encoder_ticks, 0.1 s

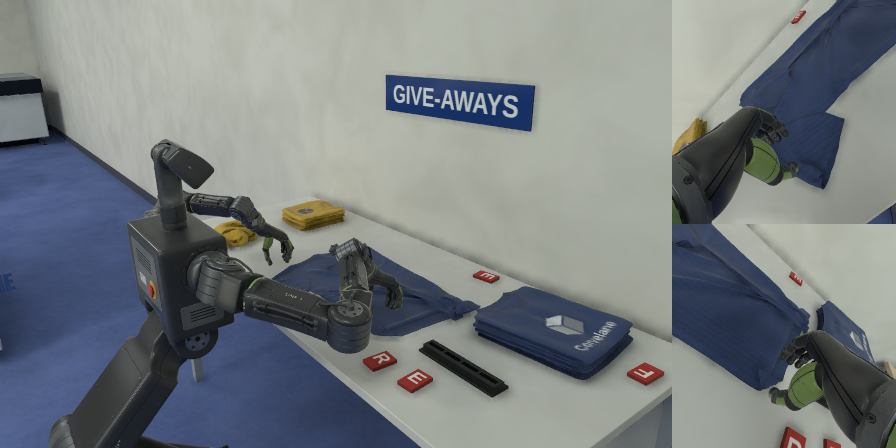R joints 71 61 -69 120 53 -77 57, 486 -240 87, 1 0 -100, 100 1 1, 47, tips 15 16 124, 21 78 125, 4 78 125, -13 79 122, -28 80 110. L joints 83 68 -82 134 59 -72 59, 413 213 96, 0 -1 -100, -98 19 0, 42, tips 15 -19 124, 21 -75 125, 4 -75 125, -13 -76 122, -28 -78 109. Torso joints 331. Base. Camera -373 -1313 828, 53 78 -34, 82 -57 -3
2857,2741,1267,3410,2655,1168,2699,47,15,16,124,21,78,125,4,78,125,-13,79,122,-28,80,110,2997,2827,1115,3576,2716,1230,2724,42,15,-19,124,21,-75,125,4,-75,125,-13,-76,122,-28,-78,109,331,0,0,2048

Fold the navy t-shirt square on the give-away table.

2833,2719,1254,3383,2620,1191,2705,47,15,16,124,21,78,125,4,78,125,-13,79,122,-28,79,110,2952,2846,1096,3596,2656,1258,2744,42,15,-19,124,21,-75,125,4,-75,125,-13,-75,122,-28,-77,109,331,0,0,2048
